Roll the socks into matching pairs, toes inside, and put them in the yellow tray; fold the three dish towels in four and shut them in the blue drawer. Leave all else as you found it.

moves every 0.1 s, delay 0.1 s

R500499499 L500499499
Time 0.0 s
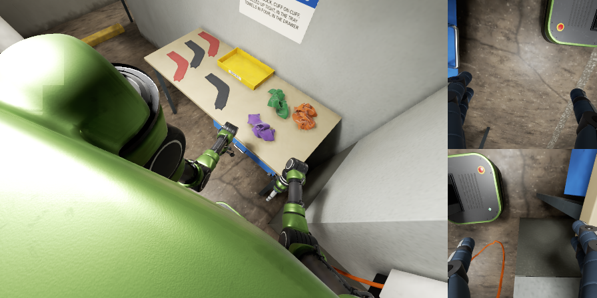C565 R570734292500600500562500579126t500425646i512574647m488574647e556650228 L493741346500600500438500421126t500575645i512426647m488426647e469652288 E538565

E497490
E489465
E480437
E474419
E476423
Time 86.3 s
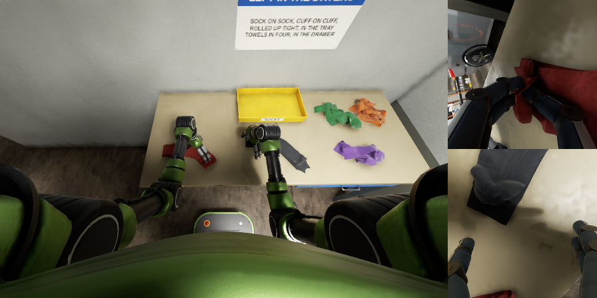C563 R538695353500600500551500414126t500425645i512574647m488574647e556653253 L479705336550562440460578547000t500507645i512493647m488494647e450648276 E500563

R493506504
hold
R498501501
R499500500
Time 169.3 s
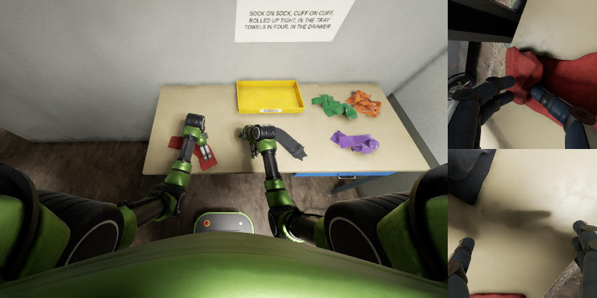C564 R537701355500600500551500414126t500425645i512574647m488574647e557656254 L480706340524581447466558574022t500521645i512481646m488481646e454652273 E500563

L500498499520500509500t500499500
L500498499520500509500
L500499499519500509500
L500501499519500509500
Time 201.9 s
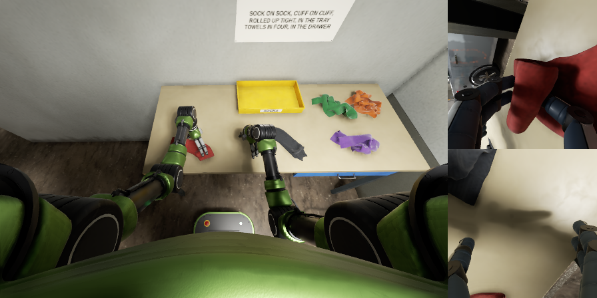C564 R537701354500600500551500414126t500425645i512574647m488574647e557656254 L476706346538561430471579554024t500521645i512480647m488480647e452645290 E500563

L500500500518502509500i500496500m500495500
L499501501519502510500t500506501
L499501501519501510500t500507501
L499501501519501510500m500501500
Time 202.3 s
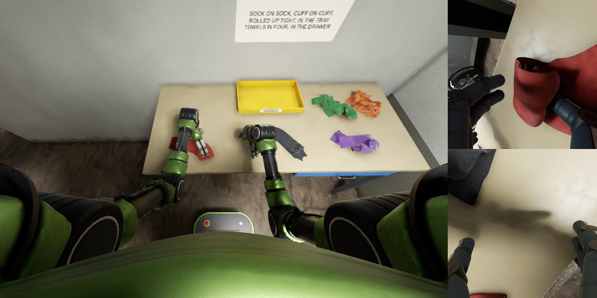C564 R537701355500600500551500414126t500425645i512574647m488574647e557656254 L476706347530575442465566567044t500530645i512469647m488468647e453649282 E500563

L499500501519501510500t500507501
L499500501518502510500
L499499501516502508500
L499500501512502506500
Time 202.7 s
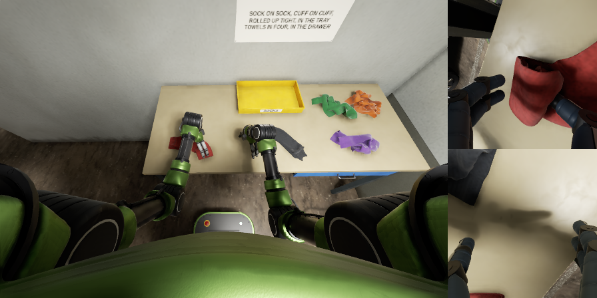C564 R537701355500600500551500414126t500425645i512574647m488574647e557656254 L475706348521588458460547579047t500533645i512469647m488469647e453652272 E500563

L499500502510502505500t500502501
L499500503508502504500
L499499502508501504500t500499500
L499499502507501503500
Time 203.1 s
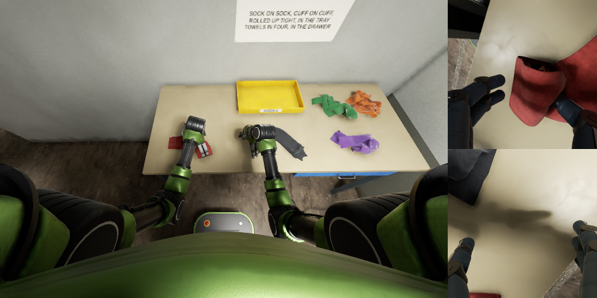C564 R537701355500600500551500414126t500425645i512574647m488574647e557656254 L475707349515594469459534585050t500536646i512469647m488469647e453654267 E500563

L499499502507501503500t500498500
L499499502507502503500t500497500
hold
hold
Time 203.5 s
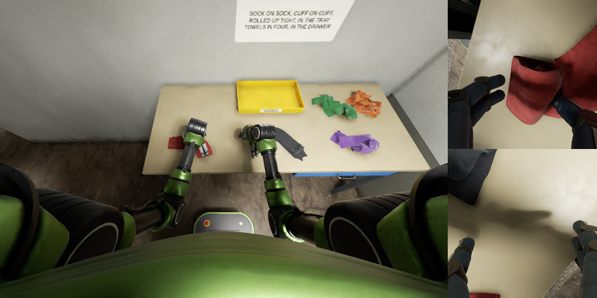C564 R537701355500600500551500414126t500425645i512574647m488574647e557656254 L474707350511596476459526587048t500534646i512469647m488469647e453654264 E500563

L500499500502500501500
hold
hold
hold
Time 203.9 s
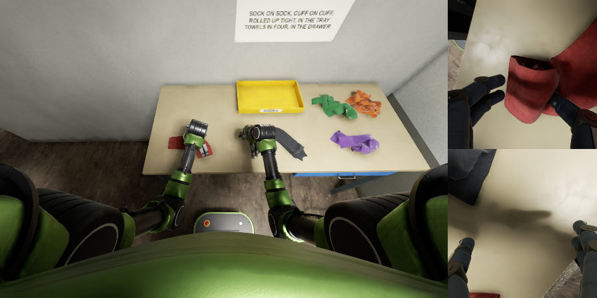C564 R537701355500600500551500414126t500425645i512574647m488574647e557656254 L474707350509597479460523589046t500533646i512469647m488469647e453655263 E500563

L500496499502500501500m500499500
L500493498504500502500
L500491497506500502500
L501490497507500503500
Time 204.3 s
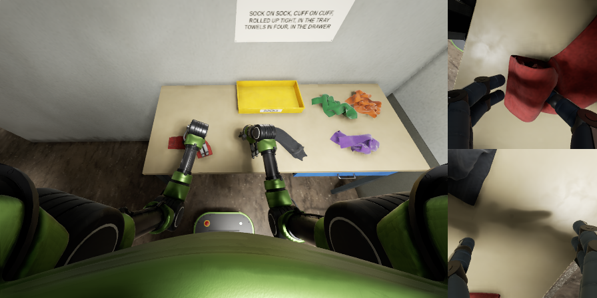C564 R537701355500600500551500414126t500425645i512574647m488574647e557656254 L474705350508598481459520589047t500533646i512469647m488469647e453655262 E500563

L501490497507500503500
L501489498507500503500
L500490497507500503500
L501489497507500503500
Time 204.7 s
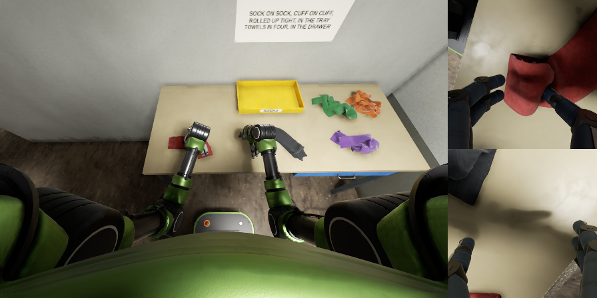C564 R537701355500600500551500414126t500425645i512574647m488574647e557656254 L474703350505599489459512590047t500533646i512469647m488468647e452655259 E500563

L501490497507500503500
L501490497507500503500
L502492494506500503500
L503493492506500503500
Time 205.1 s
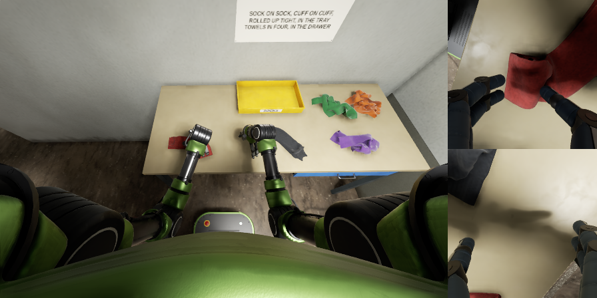C564 R537701355500600500551500414126t500425645i512574647m488574647e557656254 L474700349502600496458504591047t500533646i512469647m488468647e452656255 E500563

L504494490506500503500
L504495489506500503500
L505496489505500503500
L505496489505500502500
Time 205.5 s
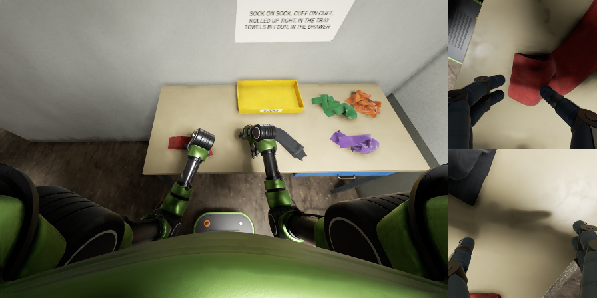C564 R537701355500600500551500414126t500425645i512574647m488574647e557656254 L476698347499600503459497591047t500533646i512469647m488468647e451656251 E500563

hold
L502498495
hold
hold
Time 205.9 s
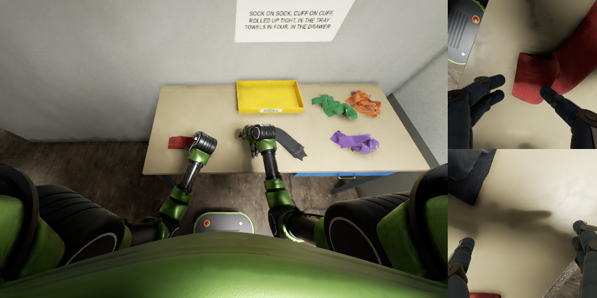C564 R537701355500600500551500414126t500425645i512574647m488574647e557656254 L477697345498600506459493591047t500533646i512469647m488468647e449656248 E500563

hold
L498500500t500508499i500492500m500492500
L497500501t500516499i500483500m500484500
L496500502499500500500t500516500m500484500
L497499503
L497499504
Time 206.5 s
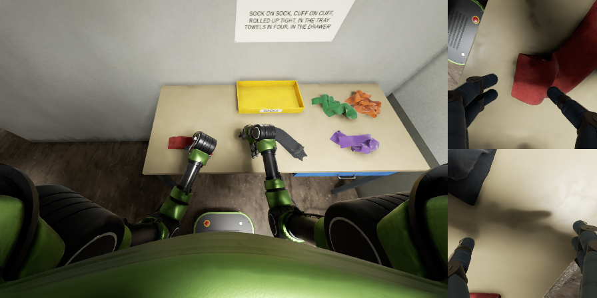C564 R537701355500600500551500414126t500425645i512574647m488574647e557656254 L476697345497600506459494591075t500547646i512455647m488454647e450656249 E500563

L498499504499500499500
L498500504499500499500
L498500504498500499500
L497500504
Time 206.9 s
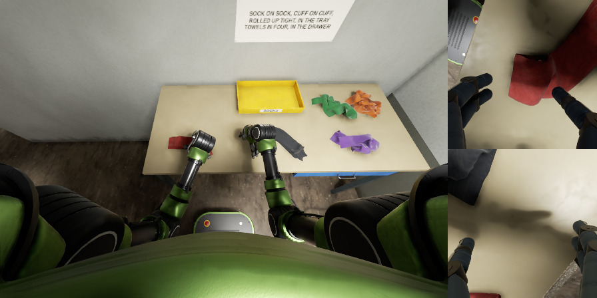C564 R537701355500600500551500414126t500425645i512574647m488574647e557656254 L475697347498600504459495591080t500549646i512452647m488452647e450656250 E500563

L497499505
L497500504499500500500
L498500504499500499500
L498500504
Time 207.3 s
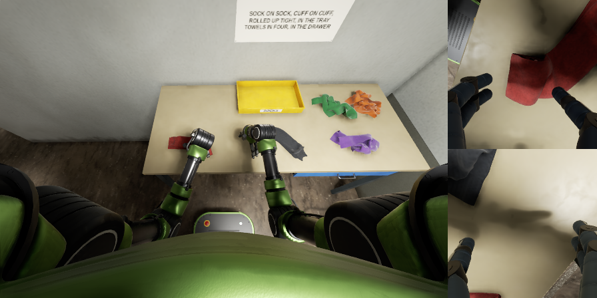C564 R537701355500600500551500414126t500425645i512574647m488574647e557656254 L474697348499600503459497591080t500549646i512452647m488452647e451656251 E500563

L498499504499500499500
L498499503
hold
hold
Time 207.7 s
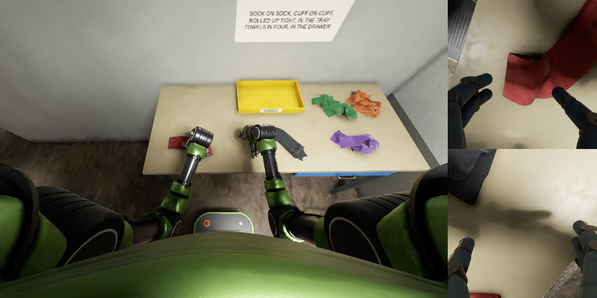C564 R537701355500600500551500414126t500425645i512574647m488574647e557656254 L474698350499600502459498591080t500549646i512452647m488452647e451656253 E500563

hold
L500504499501500501500
L500508498502500501500
L500512498503500502500
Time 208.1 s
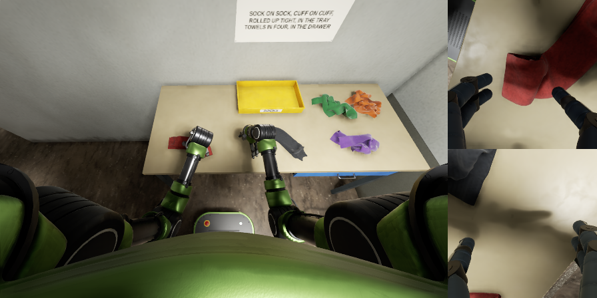C564 R537701355500600500551500414126t500425645i512574647m488574647e557656254 L474698350499600502458498591080t500549646i512452647m488452647e451656253 E500563

L500514498
L500514498503500502500
L501514499504500501500
L500514498504500501500
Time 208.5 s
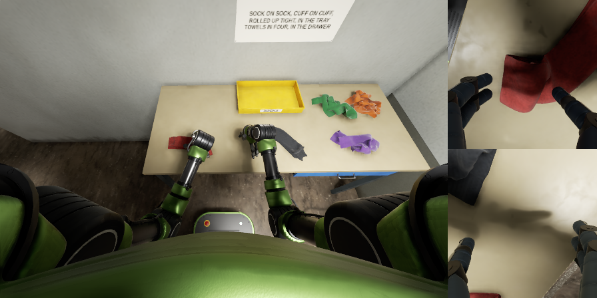C564 R537701355500600500551500414126t500425645i512574647m488574647e557656254 L474702350497600505459495591080t500549646i512452647m488452647e451656251 E500563

L501514498504500501500
L500514498504500502500
L500513499
L500510499503500501500
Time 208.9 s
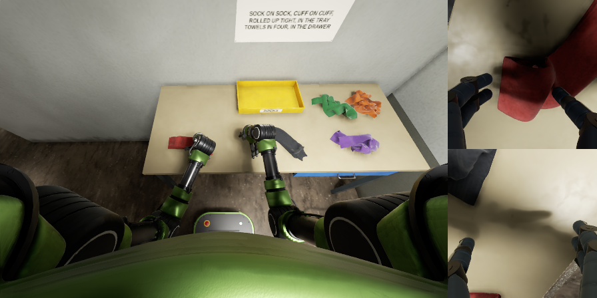C564 R537701355500600500551500414126t500425645i512574647m488574647e557656254 L474707349496600509459490591080t500549646i512452647m488452647e450656249 E500563

hold
hold
hold
hold
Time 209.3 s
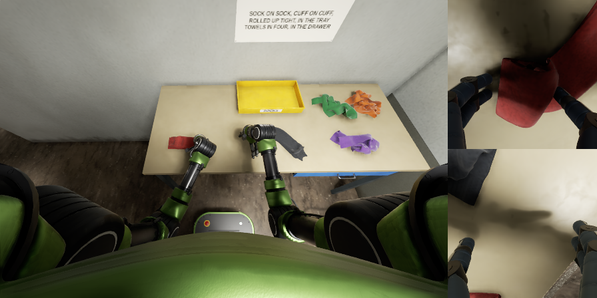C564 R537701355500600500551500414126t500425645i512574647m488574647e557656254 L474709350495599511459488590080t500549646i512452647m488452647e449656248 E500563

Lt500493500i500508500m500508500
L500499498501500501500t500489500i500512500m500512500
Lt500489500i500512500m500512500
L501499497502500501500t500489500i500512500m500512500
Lt500488500i500512500m500512500
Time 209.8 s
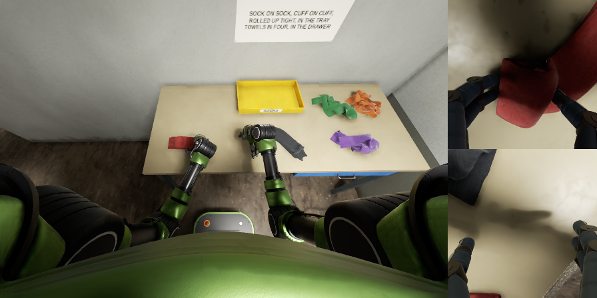C564 R537701355500600500551500414126t500425645i512574647m488574647e557656254 L474709349495599511459487590062t500541646i512462647m488461647e449656248 E500563

L501500497502500501500t500488500i500512500m500512500
Lt500487500i500512500m500512500
L501500498502500501500t500495498i500503499m500503499
Lt500486495i500510497m500510497
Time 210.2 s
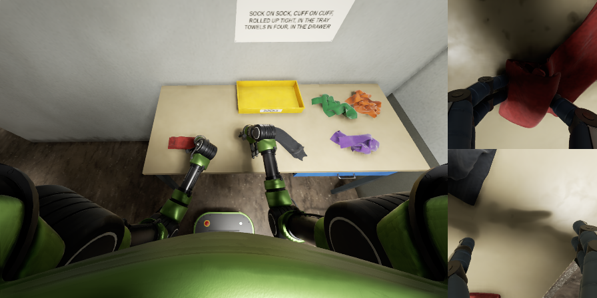C564 R537701355500600500551500414126t500425645i512574647m488574647e557656254 L474709349494599513459486590035t500527646i512475647m488474647e449657247 E500563

L501499498t500478491i500517494m500517494
L501499498502500501500t500477491i500518494m500519494
L501500497i500513496
L501500496503500501500t500490497i500510498m500509498
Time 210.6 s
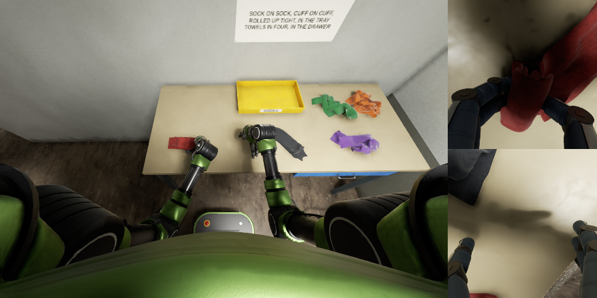C564 R537701355500600500551500414126t500425645i512574647m488574647e557656254 L474709349493599515459484590007t500511640i512487643m488487643e449657246 E500563

L501499496504500501500t500493498i500507499m500507499
L501499495504500502500t500494499i500506499m500505499
L501499495505500502500t500496500i500504499m500504500
L502499495505500502500t500499501i500502500m500502500
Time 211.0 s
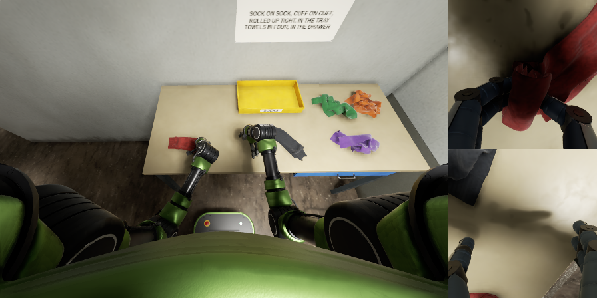C564 R537701355500600500551500414126t500425645i512574647m488574647e557656254 L475709348492598518459480589007t500511642i512487644m488487644e448657245 E500563

L502499496505500502500t500500501i500501500m500500501
L502500496505500502500t500501501i500501501
L501500495504500502500t500501501i500500501m500500501
L502500495504500502500t500501501
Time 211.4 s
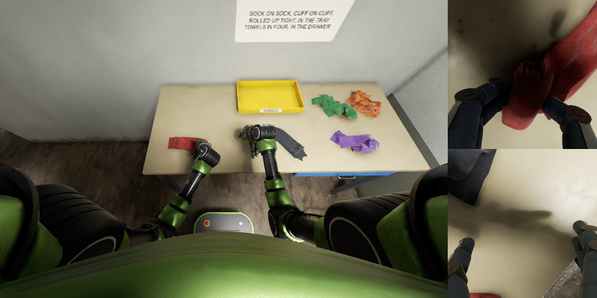C564 R537701355500600500551500414126t500425645i512574647m488574647e557656254 L475709347490597523460475588010t500513644i512486645m488486646e447657243 E500563

L502500495504500502500
L502500495505500502500
L502500495505500502500
Lt500501500m500499500
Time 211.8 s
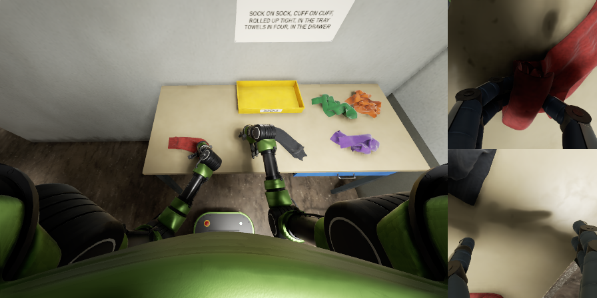C564 R537701355500600500551500414126t500425645i512574647m488574647e557656255 L476709346488595527460470587012t500515645i512486646m488486646e446656241 E500563

L501500498502500501500
L500500499
hold
hold
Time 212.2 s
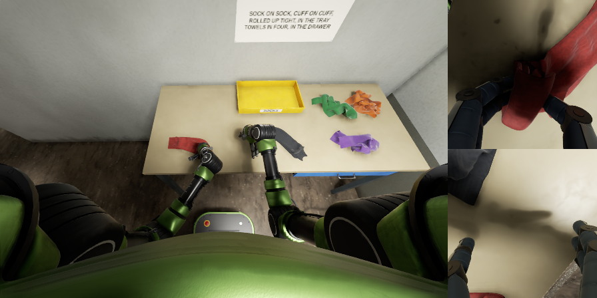C564 R537701355500600500551500414126t500425645i512574647m488574647e557656255 L476709345486594530461467586014t500516645i512486646m488485646e445656240 E500563

L501499497504500502500t500498500i500501500m500502500
L501498495508500504500t500491497i500506498m500507498
L502498494511500505500t500483493i500512495m500513495
L502498494511500505500t500479490i500517493m500517493
